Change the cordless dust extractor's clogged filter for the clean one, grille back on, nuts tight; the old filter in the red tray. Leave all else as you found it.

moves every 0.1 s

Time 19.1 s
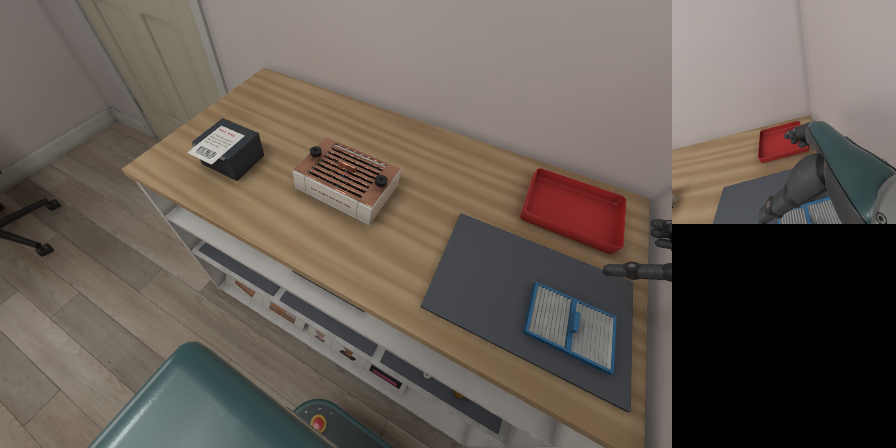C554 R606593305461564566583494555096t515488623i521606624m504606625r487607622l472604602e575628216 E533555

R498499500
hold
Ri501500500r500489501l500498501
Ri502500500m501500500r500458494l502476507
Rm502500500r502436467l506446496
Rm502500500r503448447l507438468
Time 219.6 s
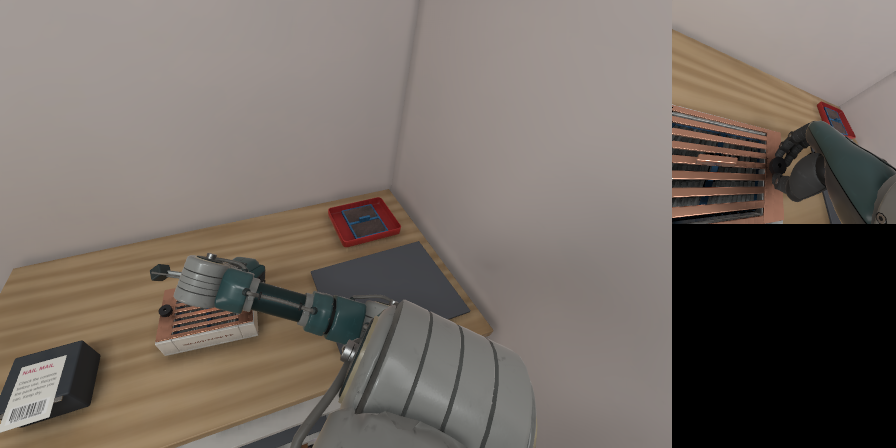C544 R448653350500600500517500599018t513529624i524564626m505559626r490543556l478542551e522627313 E436544

R497498498500493500500t500498500i500501500m500501500
R497498498500485501500t500498500i500502500m500502500
R499499499500467501500t500498500i500502500m500502500
R500499499499452500500t501494500i500507500m500510499r500499502l500499501e551471523
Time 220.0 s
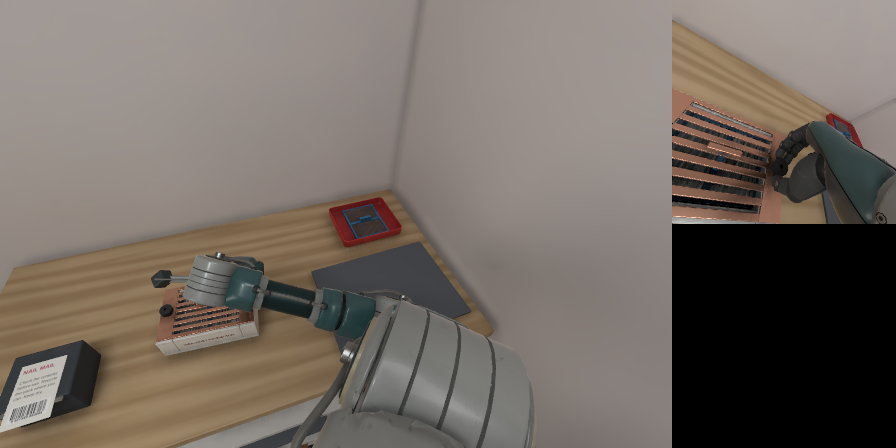C544 R448653350500600500502500600022t513527625i524565626m505563627r490543556l478542551e530625315 E436544

R502499500499445500500i500506500m501511498r500499504l500499503
R501499500500444500500t502497500i500504500r500497505l501497504
R500499499500444501500m501502500r500499506l501499506
R500499499499446501500r500500504l500500504
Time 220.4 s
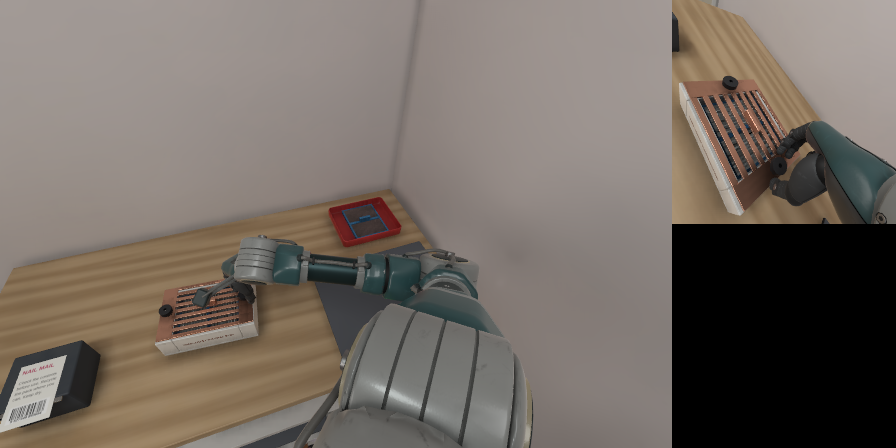C544 R448653349501600500425501566036t514522625i524571626m506573625r490540561l479539555e549607326 E436544

R500499500499451500500r500500504l500500503
R500499500499455500500r500500502l500500502
R500499500499458501500r500500502e493456524
R500499502499461501500r500500501l501500501
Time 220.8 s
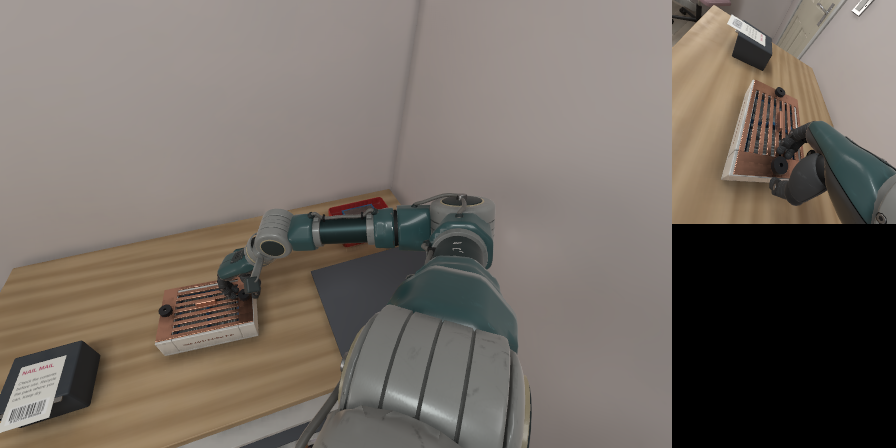C544 R448653349501600500401501514035t515522625i524571626m506572625r490540565l478539558e551586338 E436544

R500499502500462501500
R500499499499458500500
R500499498499452500500
R499498498499448500500
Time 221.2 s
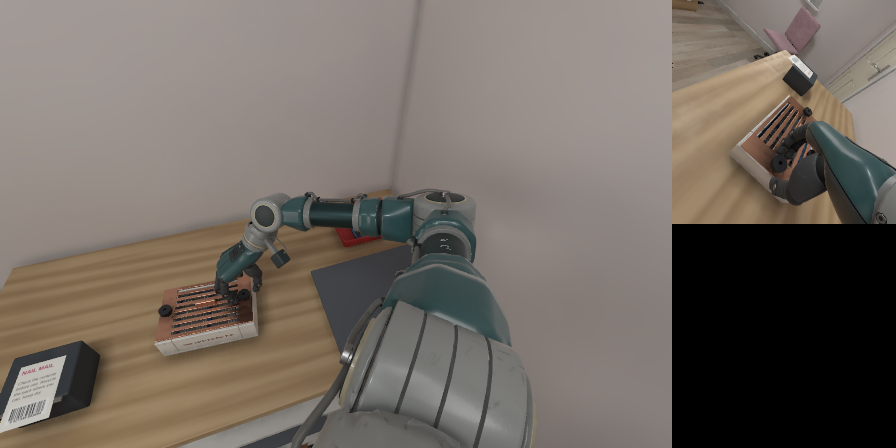C544 R448653350501600500413501451034t515522625i524571626m506572625r490540566l479539559e543590339 E436544

R499499498499446500500
R500499498500444500500
R500499498500444500500e446507504
R500499499500444499500
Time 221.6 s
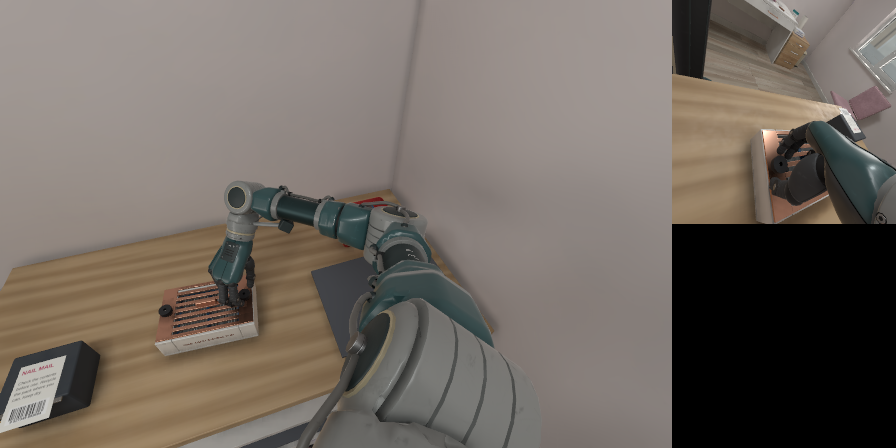C544 R448653350499600500462500408034t515522625i524571626m506572625r490540566l479539559e524597340 E436544

R500498499500444499500e449495503
R500498499500458499500e464492503
R501498500501479499500
hold
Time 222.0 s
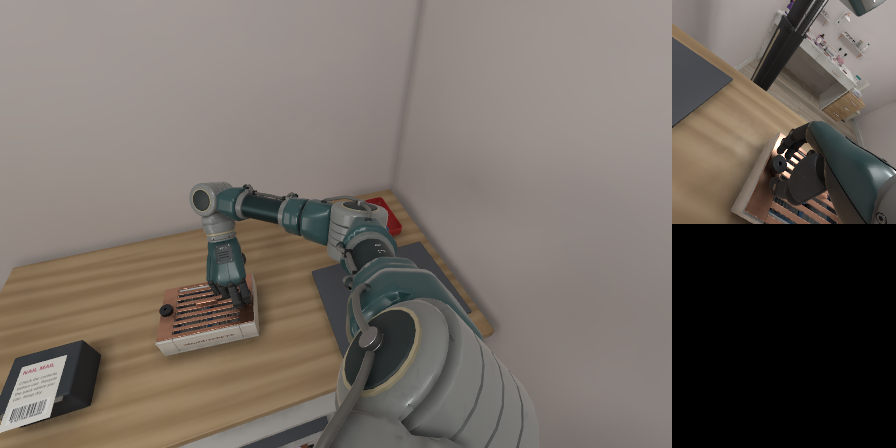C544 R448652350500600499527499404034t515522625i524571626m506572625r490540566l479539559e510595341 E436544

hold
hold
R500500498
R500500498
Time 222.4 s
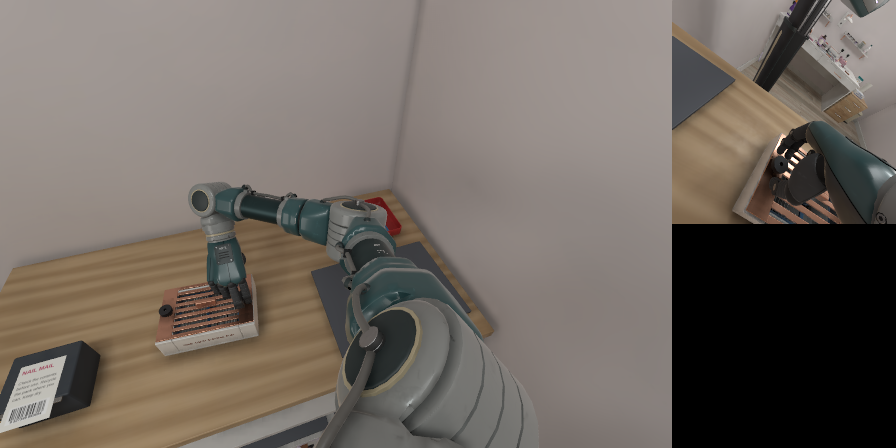C544 R448653350500600500528500404034t515522625i524571626m506572625r490540566l479539559e510595341 E436544

R500501498
hold
hold
hold
R501500498500501500500t500504500i500496500m500496500
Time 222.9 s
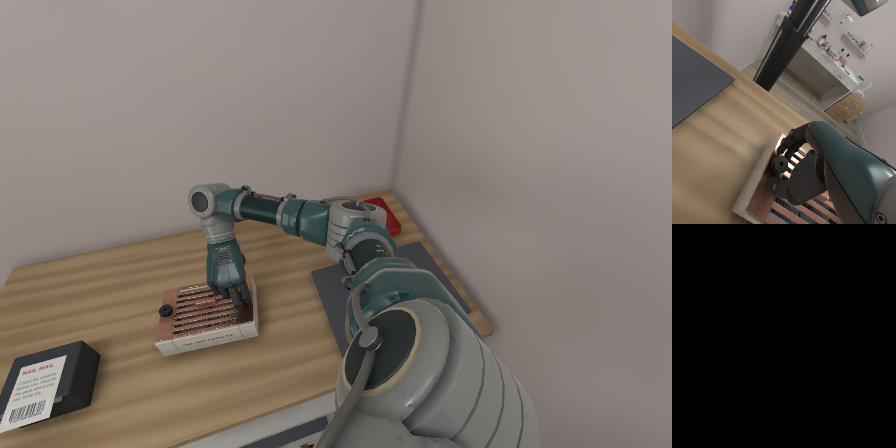C544 R447653350500600500528500404034t515522625i524571626m506572625r490540566l479539559e510595341 E436544

R501500498500502500500t500506500i500494500m500495500
R501500498500502500500i500494500m500495500
Rt500505500i500494500m500495500
R501499499500502500500t500505500i500499500m500495500
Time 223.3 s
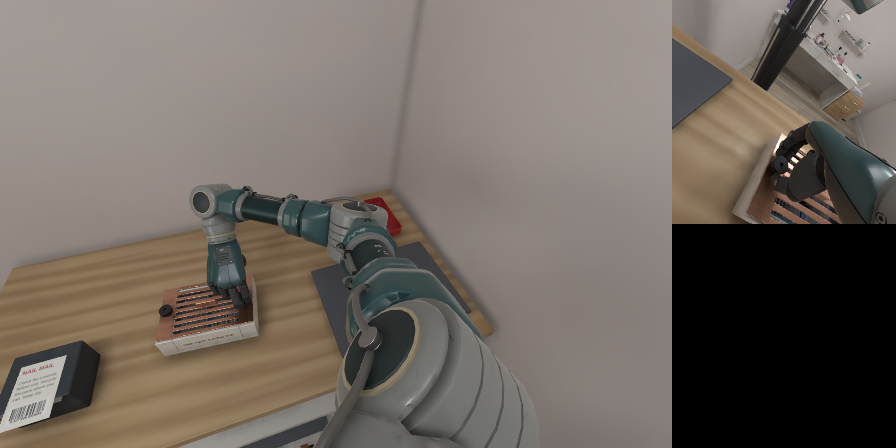C544 R448653349500600500526500403023t515528625i524566626m506566626r490540566l479539559e510595341 E436544

R501499499500503500500m500499500
R500500499500506500500t500502499i499496499m500498499
R500500499501511500500t501506498i499493498m500495498r500500499l500500499
R501500499501527501500t501509497i499491498m500493498r500500497l500500497
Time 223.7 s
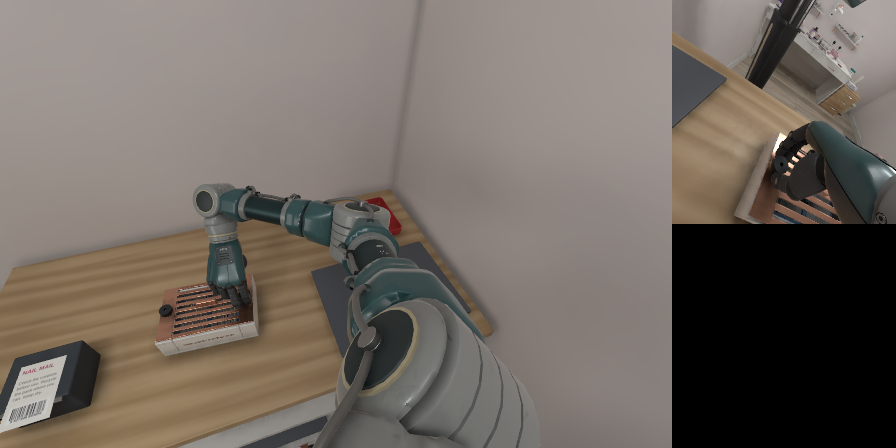C544 R448653349501600500517500401021t515530624i524565626m506565626r490540566l479539559e512595341 E436544

R501500499501544501500t502510497
R501500499500553501500t502511497m499495498r500500497e548492502
R501500500500555500500t502513497i498491498m499494498r500500497l501501498
R500500500501556500500t502513496m500494497l501501498
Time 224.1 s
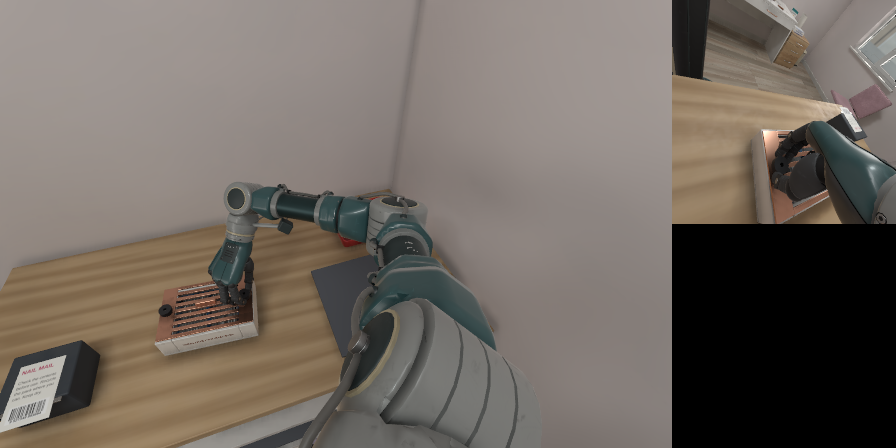C544 R448653349501600500452500412018t514531624i524564626m506564625r490540562l479539556e529592342 E436544

R500500500501555501500i498491497r500500497l501501498
R500500500501550501500l500500498
R500500500501545501500m500495498r500501497l500500498
R500500500501541501500
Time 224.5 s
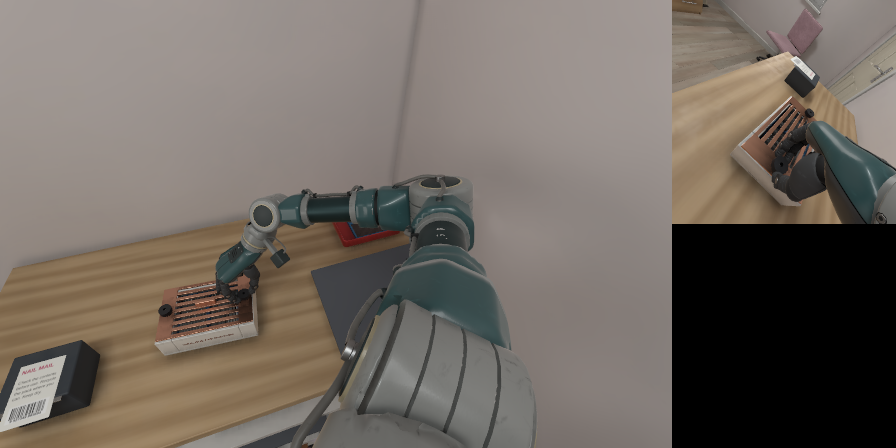C544 R447653350501600499410501457018t515530624i524564626m506563625r490540559l479540554e544581342 E436544

R500500500501537501500r500501498l500501498
R500500500501534501500e508490499
R499500499501533500500e509509494
R499500499501537500500t501514496r499501499l500501499e511534485
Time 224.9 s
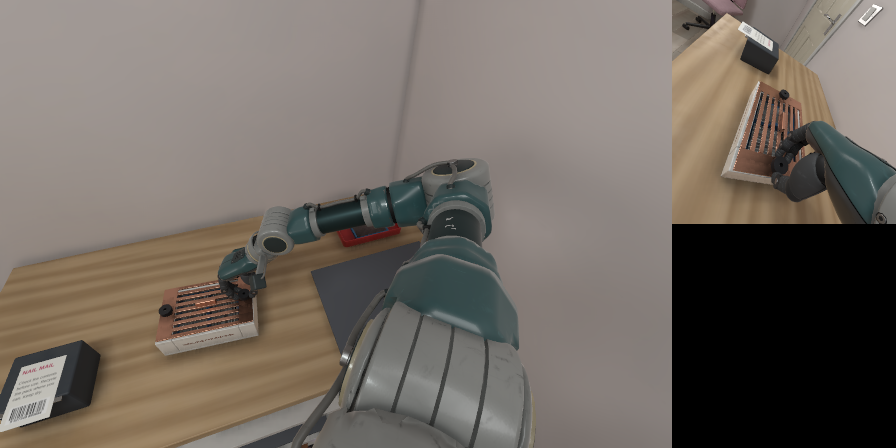C544 R448653349500600499401500512019t515530624i524563625m506563624r490541557l479541551e548576342 E436544

R500500500501543500500e509550478
R500500500501549501500
R500499500501553500500
R500499500501555500500
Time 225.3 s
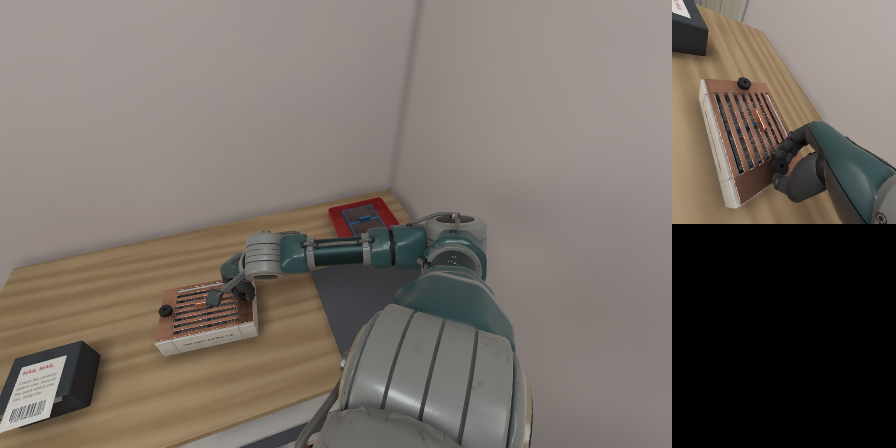C544 R447653349499600499428500569019t514529624i524563625m506563624r490542556l478542551e548599332 E436544

R500499500501556499500
R500499499501556499500t504515496i499493498m500496499r500501499e451546479
R499499499501556499500
R499498499501544499500
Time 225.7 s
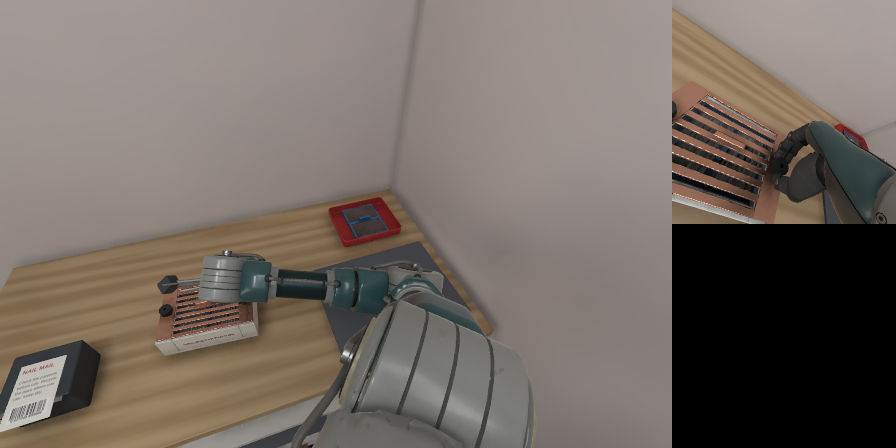C544 R448653350499600499487501599019t513529624i524563625m506563625r490543556l478542551e531618323 E436544

R499498498501524499500
hold
hold
R500498499500499500500t505511497i498495498m500497498
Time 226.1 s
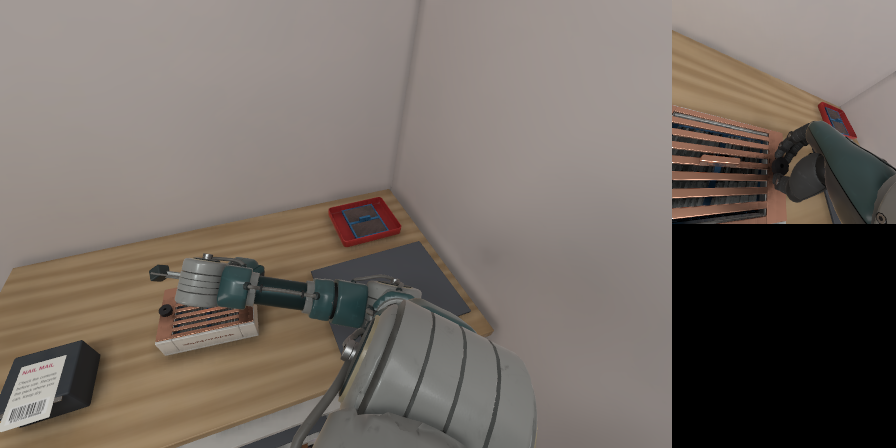C544 R448653349499600500517500599018t513529624i525562625m506563625r490543556l478542551e525622320 E436544

R500497499500497500500t501504499i499498499m500499499
R500497498500494499500t500499500i500501500m500501500
R500497498500489499500t500499500m500501500e510491508
R500498499500473499500t500499500i500502500m500502500
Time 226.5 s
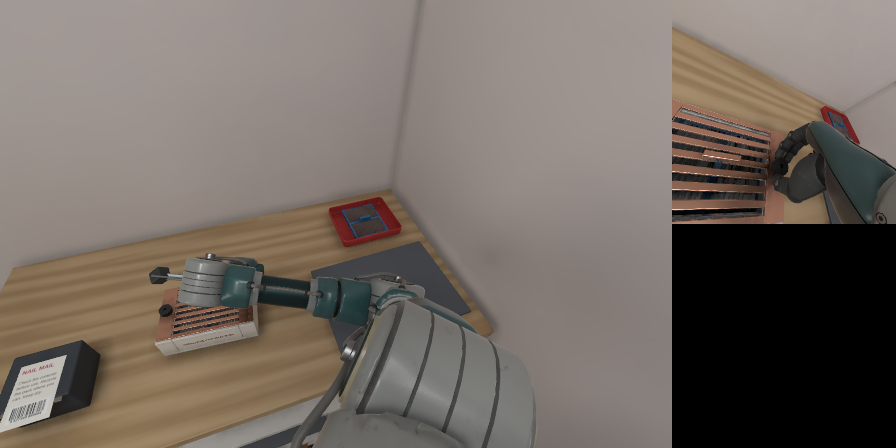C544 R448653349500600500509500600022t513528624i524564625m506565625r490543556l478542551e527620321 E436544

R501499500499456500500t500498500i500502500m500502500
R502500500499446500500t500495500i500507500m500506500r500499501l500499501
R502500500500444500500t501494500r500499502e547444527
R501500500500444500500r500500505l501498505
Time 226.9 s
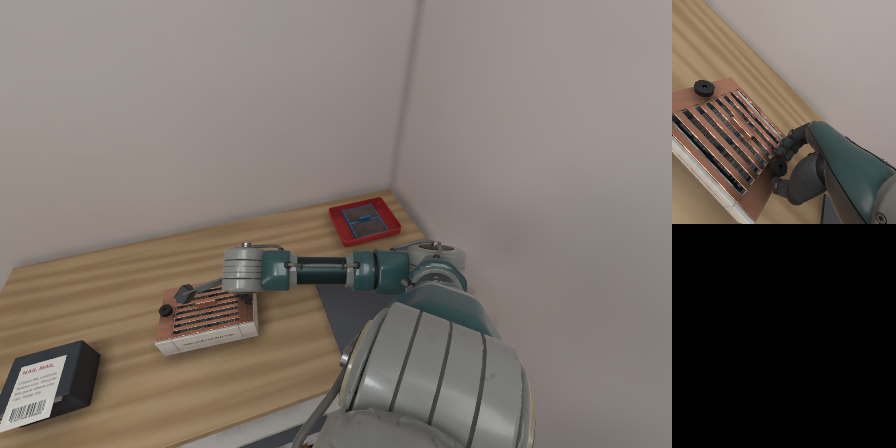C544 R448653350500600500445500583032t513523624i524569625m506570625r490542557l478541551e545604330 E436544

R500500499499445499500t502499500r500499504l501499504
R500499499499452500500t501501500i499501500r500499507l501499506
R500499499499460501500l500499504e499448520
R501499500499465500500r500499505l500499504
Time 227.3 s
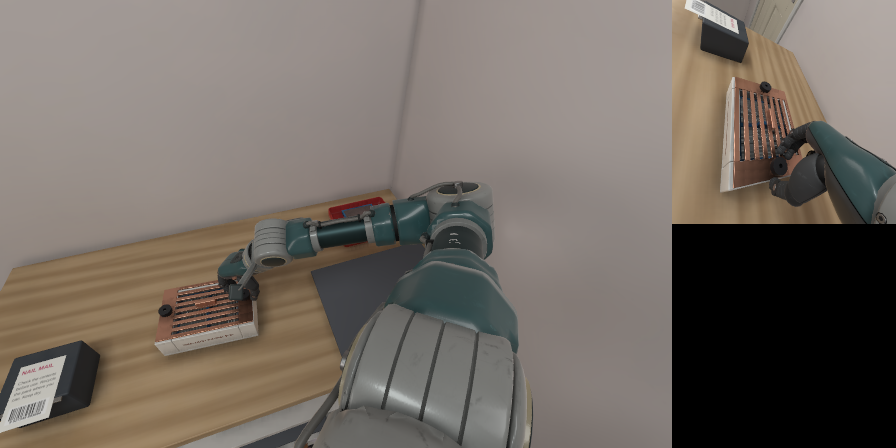C544 R448653349501600499405501530034t515522624i524571625m506571625r490541564l479539557e550581340 E436544

R501499501500467500500r500500502l500500502
R501500500500468500500r500500501
R501500499500468500500
R500500499499465500500
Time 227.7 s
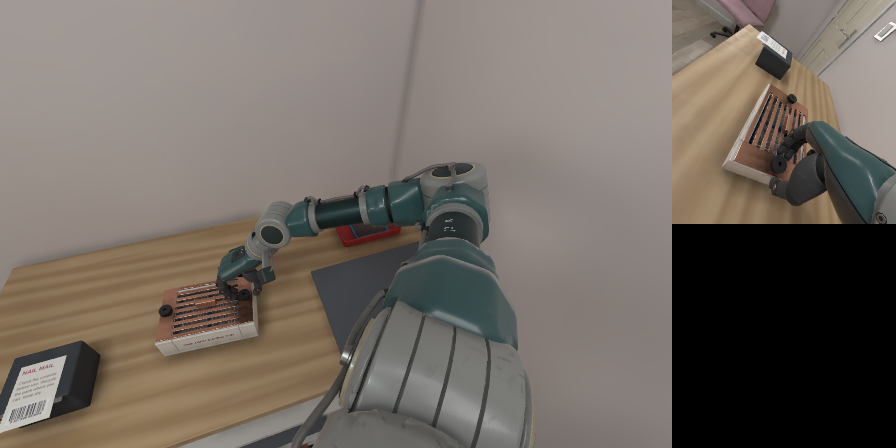C544 R448653350501600501401501486034t515522624i523571625m506571625r490541566l478539559e547577342 E436544

R500499498499458500500
R499499498499453501500
R499499497499448501500
R500500497499446500500
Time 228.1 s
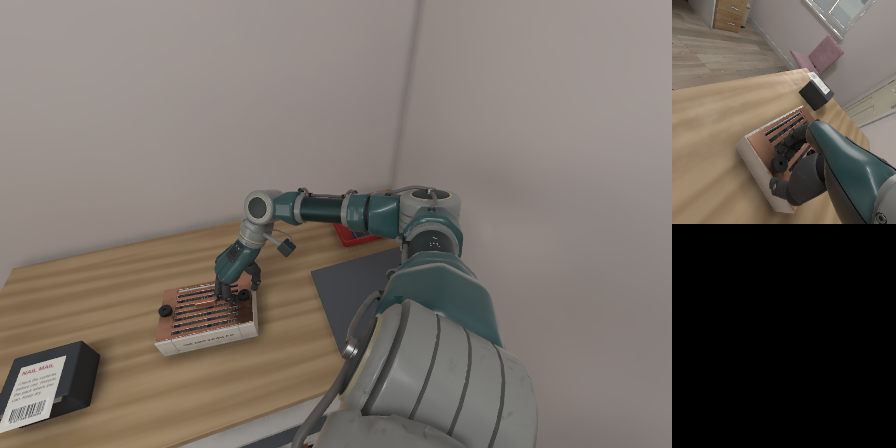C544 R448653350500600500422500438034t515522624i523571625m506571625r490541566l478539559e537590341 E436544

R500499498500444499500
R500499499500444499500e445509502
R500499499500444499500
R500498500501448499500
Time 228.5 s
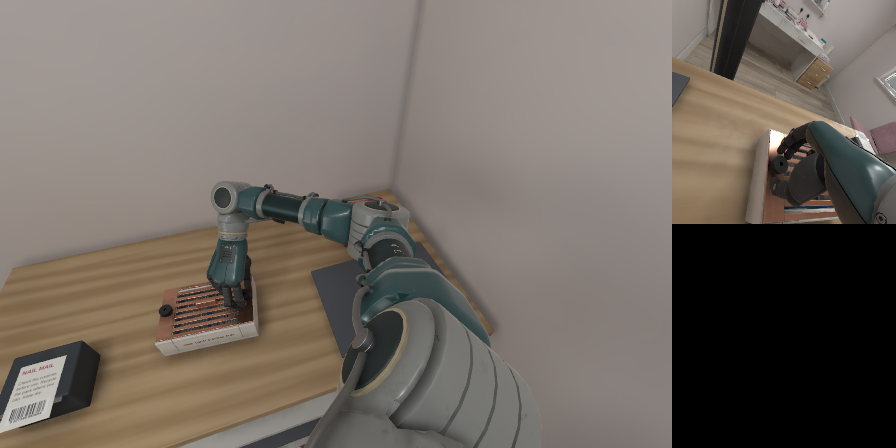C544 R447653350500600499488499401034t515522624i523571625m506571625r490541566l478539559e516595341 E436544

R501499499501466499500
R501499499501486499500
hold
hold
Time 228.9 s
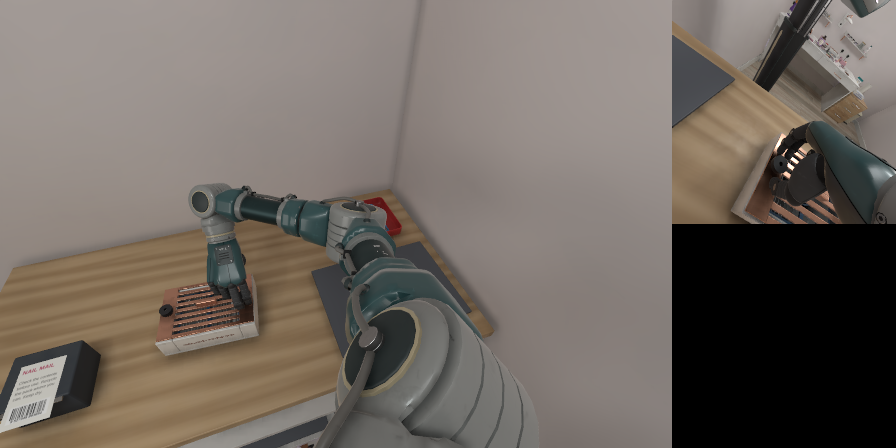C544 R448653350500600499528499404034t515522624i523571625m506571625r490541566l478539559e510595341 E436544

hold
hold
R501499498500501500500t500505500i500496500m500495500
R502499498500502500500
Ri500496500m500495500
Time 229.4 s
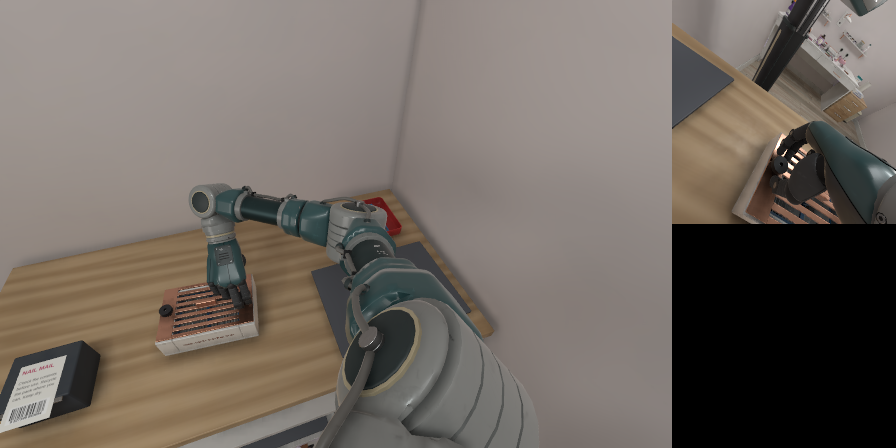C544 R448653350500600500527499404030t515524624i523570625m506569625r490541566l478539559e510595341 E436544

R501499499501502500500t500504500i500496500m500495500
Rt500504500i500496500m500495500
R501499499500503500500t500504500i500496500m500499500
R501499499500506500500t500499500i501500500m500498499
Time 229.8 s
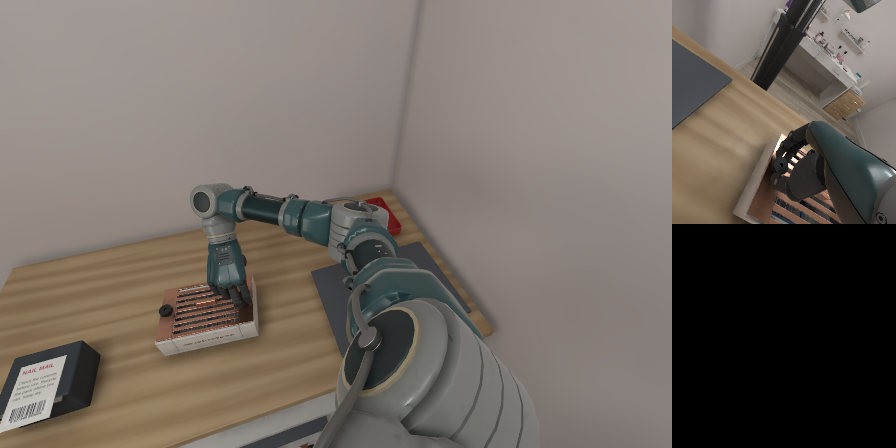C544 R448653350501600500524500403022t515528625i524565625m506565626r490541566l478539559e511595341 E436544

R501500499500512501500t500505498i500498499m500496498
R501500499501527501500t501510497i499496498m500493497r500500497l501500497
R501500499501544500500t501512497i499495499
R501500499500553500500i499495499m499492497r500500497e547492501
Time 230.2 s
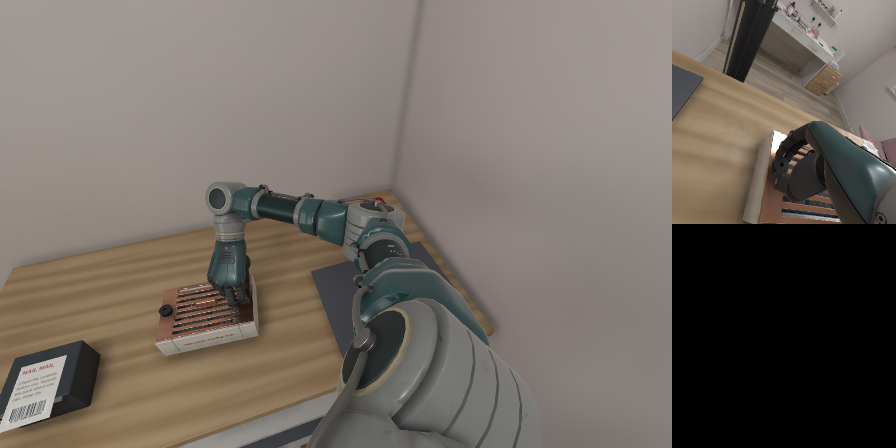C544 R448653350500600500498500400020t515530624i524564625m507565625r490541564l479539558e519595341 E436544

R501500499500555501500t502512497i499494499r500500497l501500498
R500500500501555501500l501500498
R500500500501555501500r500500497l500500498
R500500500501550501500r500500497l500500498
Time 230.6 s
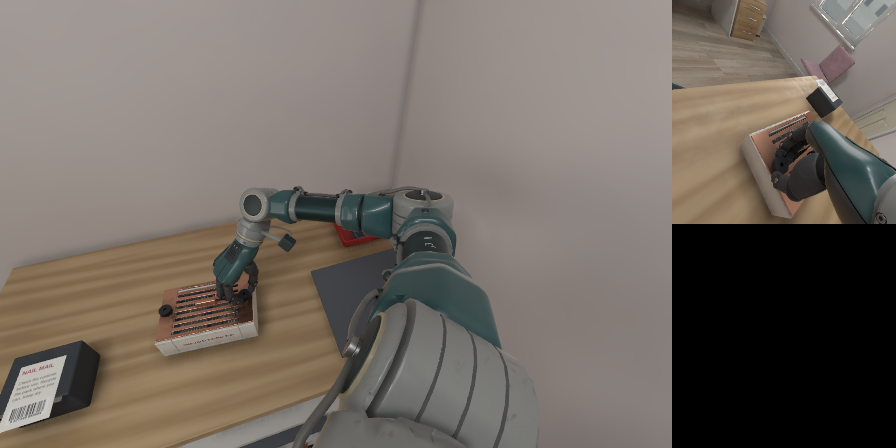C544 R448653350501600500423501436019t516530624i524564625m506565625r490540561l479539555e539588342 E436544

R500500500501545501500e527465503
R500501501501541501500r500501497l500501498
R500501501501537501500
R500500500501534500500t499512496m500493498l500501498e509491499
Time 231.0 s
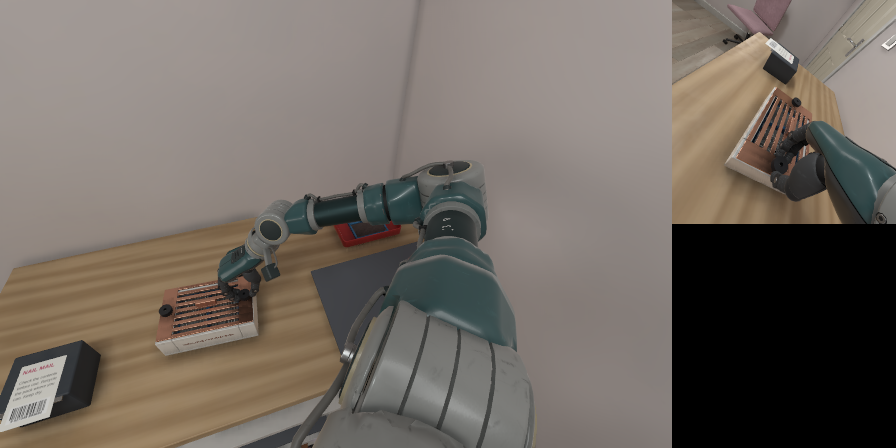C544 R448653350500600500401500489019t517530624i524564625m506564625r490541557l479540553e547575343 E436544

R499500500501533500500e510511493
R499501499501538500500t498512496r500501499l500501499e512536484
R500501500501543501500e509551478
R500500501501549501500
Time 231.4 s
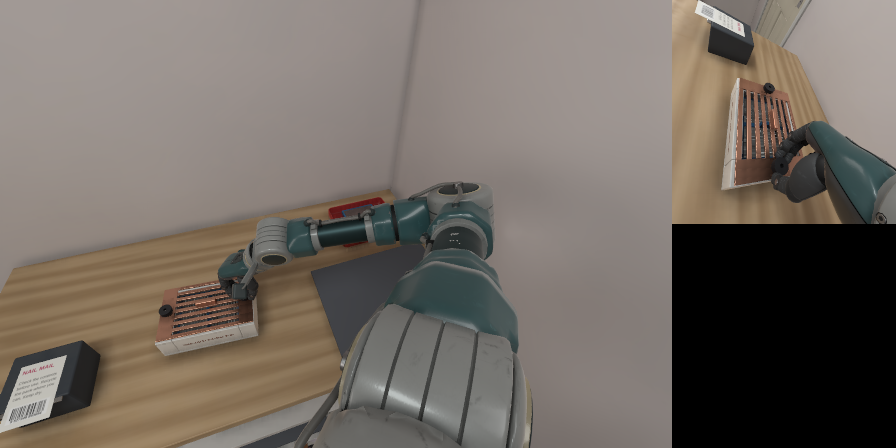C544 R448653349500600499405501532019t515529624i524563625m506563625r490542557l478541551e551586338 E436544

R501500501501553500500t501514496i499497499r499501499
R500500501501555500500
R500500500502556499500
R500499500501556499500e451546478
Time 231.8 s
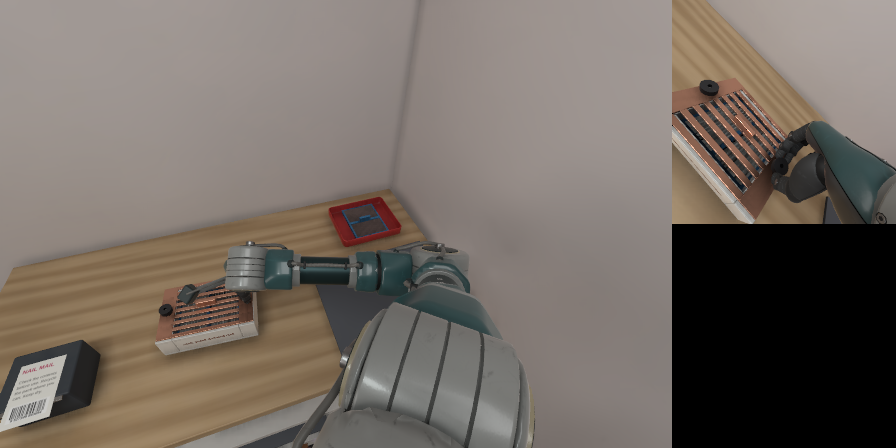C544 R448653349499600499450500587019t515529624i523563625m506563625r490543556l478541551e542611327 E436544

R500499500501556499500
R500499499501544499500
R500499498501524499500e474511492
R501499499
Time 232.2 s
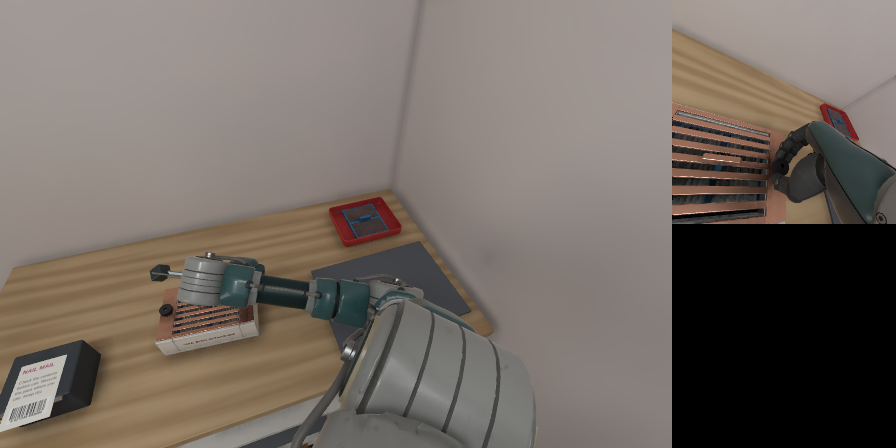C544 R448653350499600500516500599019t513529624i523563625m506564625r490543556l478541551e526622320 E436544

hold
Rt503513497m500494498
Rt501506499i500499500m500497499
R501498499500498499500t499500500i500499500m500499500
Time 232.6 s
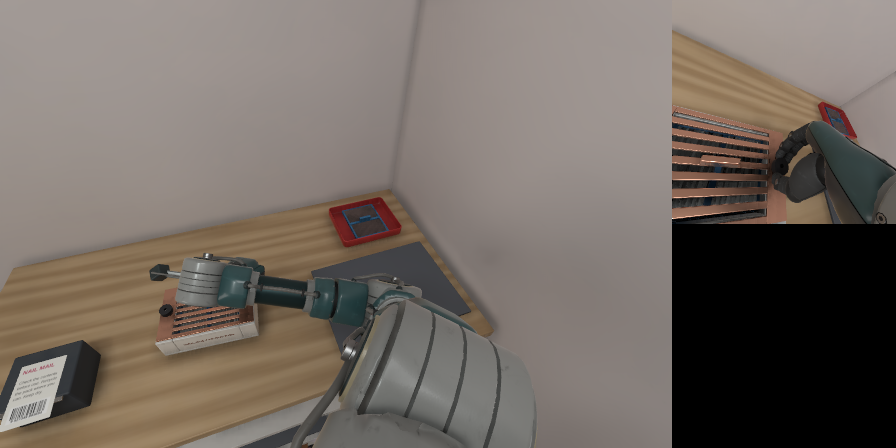C544 R448653350500600500517500599020t514529624i523563625m507564625r490543556l478541551e525621321 E436544

R500498499500496500500t499499500i500501500m500501500
R500498498500493500500t500499500i500502500m500502500
R501498498500481500500t500499500i500503500m500503500
R502499499500464500500t500498500i500503500m500503500
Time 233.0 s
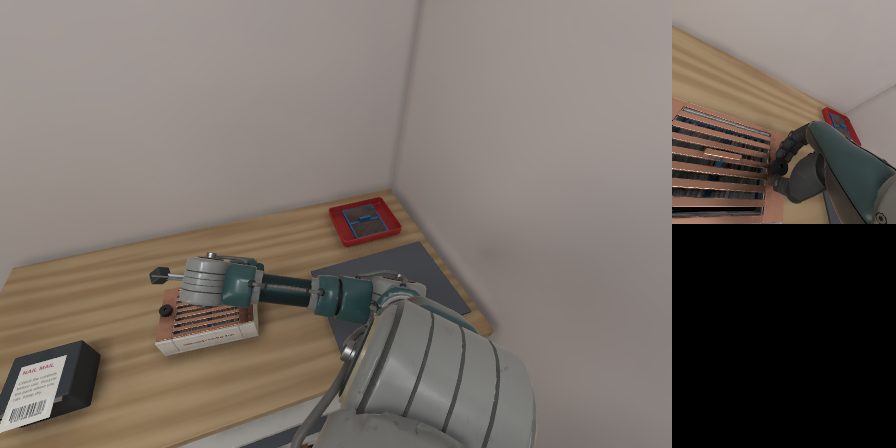C544 R448653349500600500510500600023t514527624i523564625m507565626r490543556l478541551e529619322 E436544

R502500500500450500500t500495500i500505500m500506500r500500503l500500502
R501500500500445500500i500505500r500499504l500499503e550449527
R500499500500444500500t501497500r500498507l501497504
R500499499499443500500l501498505
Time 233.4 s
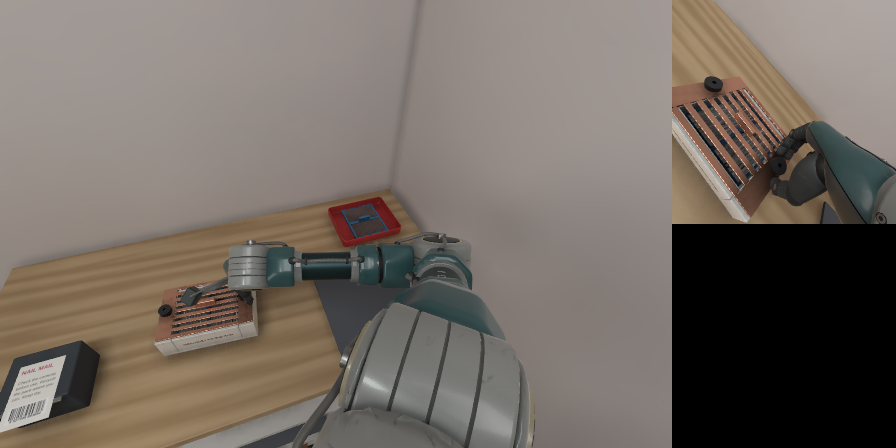C544 R448653349500600500445500584033t514522624i523570625m507571626r490542559l478541553e546601332 E436544

R500499499499448500500t501500500r500500504l500500503
R500499499499457501500r500500502l500500503e503442523
R500499499499463501500r500500502
R500499500500466500500l501500502
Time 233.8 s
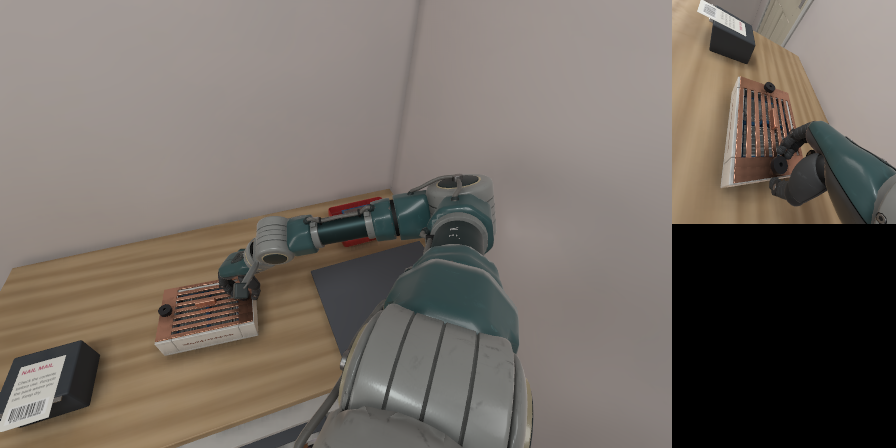C544 R448653349501600500405501531034t515522624i523571625m507572626r490541564l478539558e550579341 E436544

R501499500500467500500r500500502
R501499500499467500500l501500501
R500499500499467501500
R499499498499462501500
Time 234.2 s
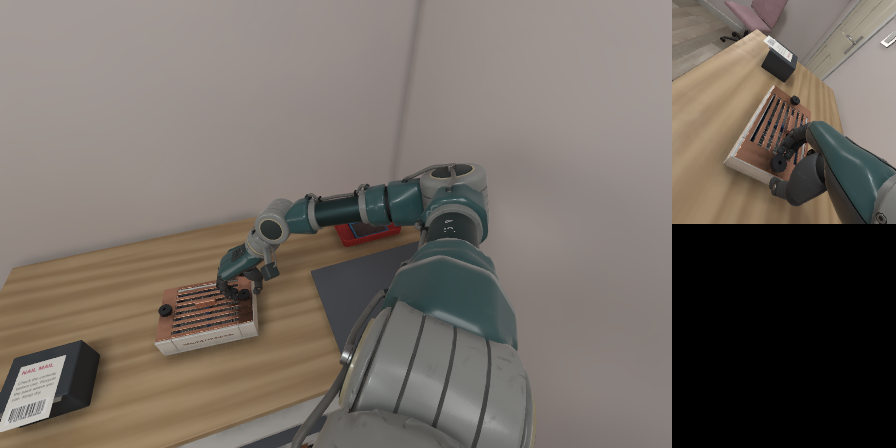C544 R448653350501600500402501480034t515522624i523571625m507572626r490541566l479539559e547578342 E436544

R500499497499456500500
R500499498499450500500
R499499498500447500500
R499500498500445500500
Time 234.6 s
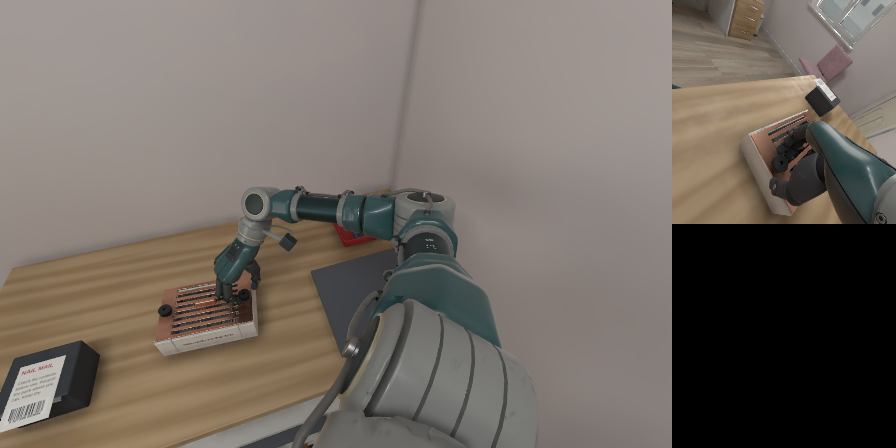C544 R448653350500600500435500424034t515522624i523571625m507572626r490541566l479539560e535591341 E436544

R500499498500444500500e446512502
R500499498500444499500
R500498499501444499500
R501499499501456499500
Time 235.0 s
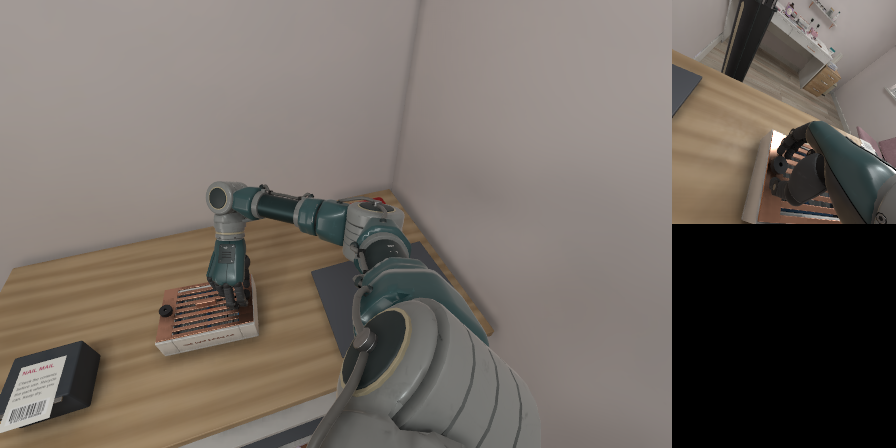C544 R447653349499600499508499400034t515522624i523571625m507572626r490541566l479539560e515595341 E436544

R501499500501476499500
hold
hold
hold
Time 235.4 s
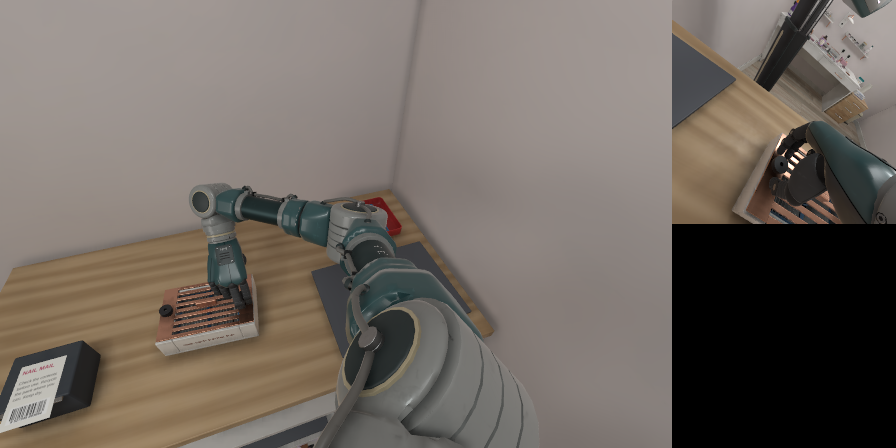C544 R448653350500600500528500404034t515522624i523571625m507572626r490541566l479539560e510595341 E436544

hold
R501500498500502500500t500503500i500498500m500496499
Rt500505500i500496500m500494499
R502499498500502500500m500494500
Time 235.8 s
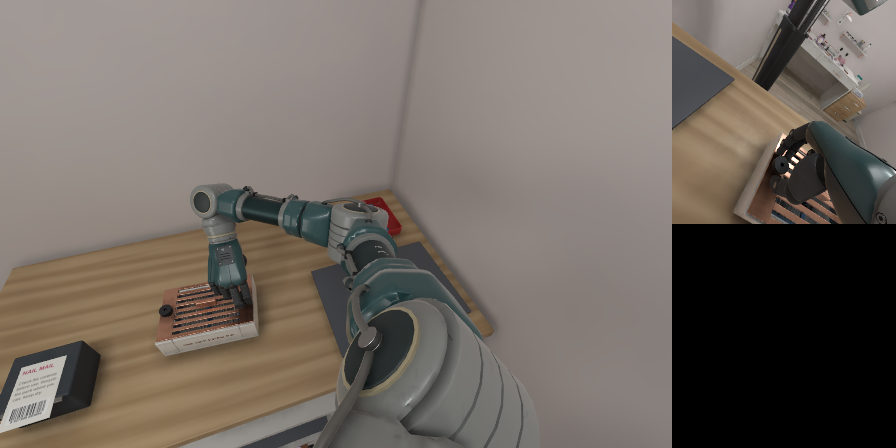C544 R448653350500600500527500404028t515525624i523568625m507568625r490541566l479539560e510595341 E436544

R501499498500502500500t500504500i500496500m500495500
R501499499500502500500t500504500i500496500m500501500
R500499499500503500500t500504500i500496500
R500499499501506500500t500504500i500501500
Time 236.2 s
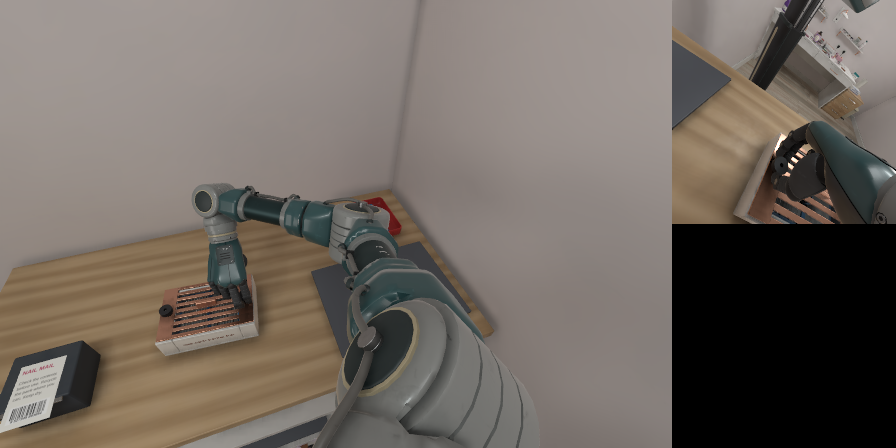C544 R448653350500600499523499403023t515529624i524566626m507568625r490541566l479539560e511595341 E436544

R501500499501511500500t500501500i500499500m500499500
R501500499500527500500t500505498i499496499m500496499r500500499l500500499
R501500499500544500500t501510497i499493498m499493498r500500497l500500497e537496502
R502500498500553500500t502509497m499495498l501500497
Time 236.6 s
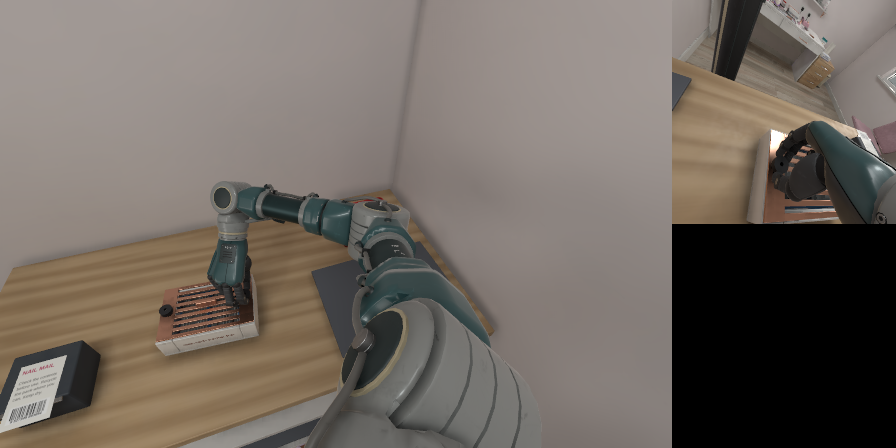C544 R448653350501600500479500402020t514531624i524565625m506565625r490541564l479539558e519595341 E436544

R502500499501555501500t502510497i499494498r500500497
R501500499501555501500t503512497i499493499m500495499r500500497l501501497
R500500499501555501500
R500500499500550501500i499492498r500500497e537466502
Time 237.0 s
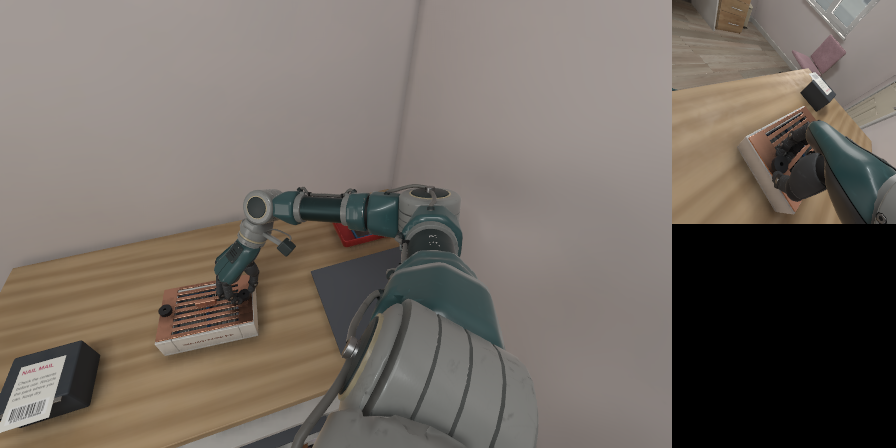C544 R448653350501600500417500444019t515531624i524565626m506565625r490541561l479540555e539588342 E436544

R500500500501545501500m500495498r500501497l500500498
R500500500501541500500l500500498
R500500500501537500500
R500500499501534501500m500497499r500501498l500501498e510492498
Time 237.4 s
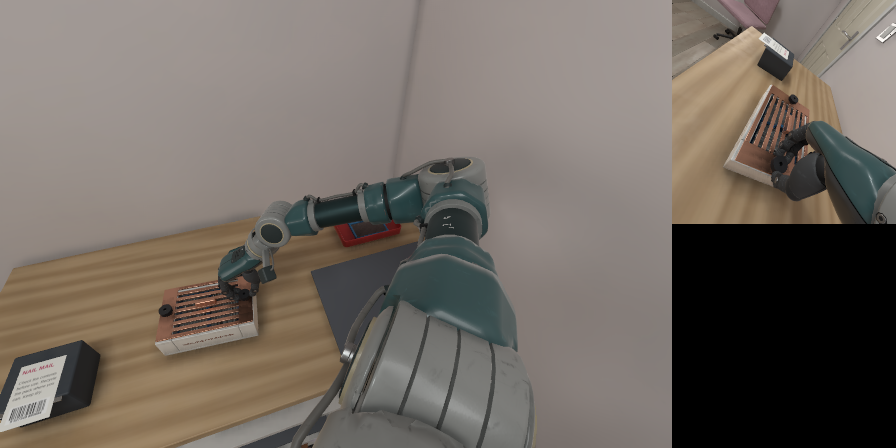C544 R448653350501600500401501490019t516531624i524565625m506564624r490541558l479540553e546575343 E436544

R499500498501533501500e511510493
R499500498500538501500e512538483
R499500499500544500500r500501498l500501499
R500500500501550500500
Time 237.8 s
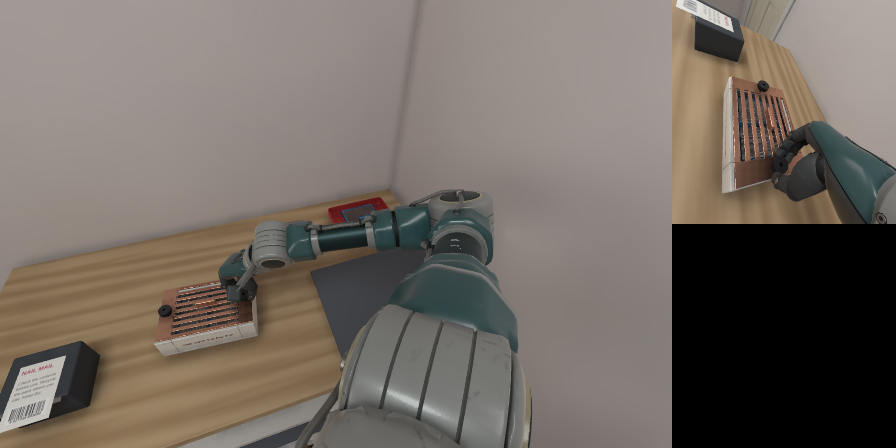C544 R448653349500600499412501547019t515530624i524564625m506564624r490542556l478541551e550586338 E436544

R500500500501554500500
R500499500501556500500
R499499500501557500500
R499499500501557499500
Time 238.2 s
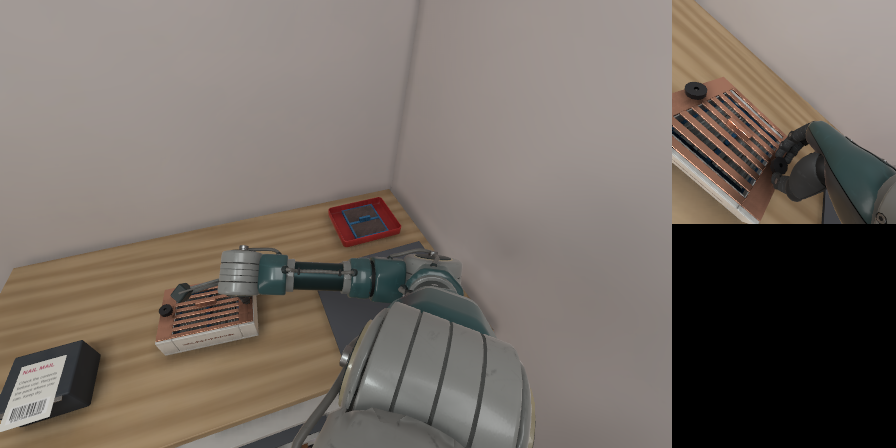C544 R448653349499600499460500592019t515529624i524564625m506563624r490543556l478542551e541611327 E436544

R499499499501556499500
R499499499500543499500
R499499499500522499500
Rt504514496i499495499
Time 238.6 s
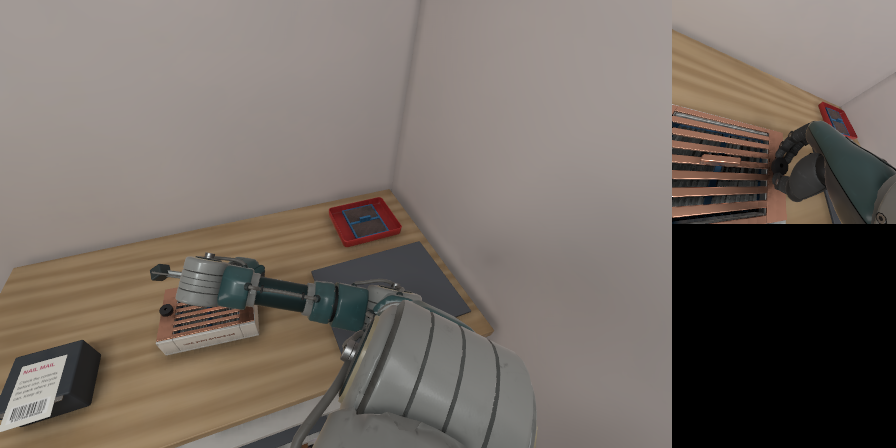C544 R448653350499600500517500599019t513529624i524563625m506564625r490543556l478542551e525623319 E436544

R501499499
Rt505514496
R500499499t502507498i500497499m500499499
R500498499500498500500t499500500i500500499m500501500
